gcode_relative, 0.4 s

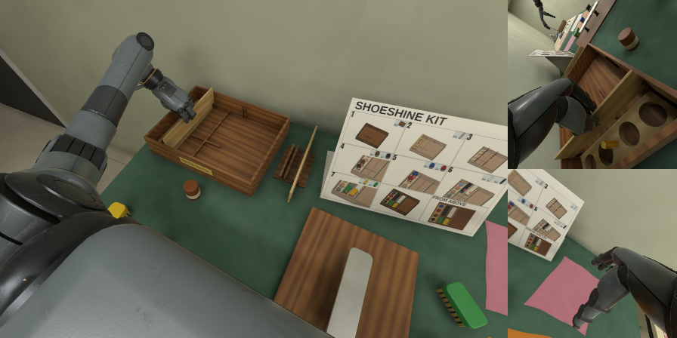R 461 -520 248, 0 0 -100, 100 0 0, 96, tips 17 -13 122, 29 106 123, 6 107 125, -18 107 121. L 517 511 99, 27 0 -96, 3 100 1, 0, tips 17 -37 123, 24 -54 124, 6 -53 124, -14 -43 56. Base. Head 29 56. Camera 113 34 662, 49 27 -83, 48 -88 0

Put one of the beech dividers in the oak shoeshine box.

T2 G91 G1 X0.2 Y0.2 Z-10.5 A-0.5 B-0.2 C0.0 S0.0
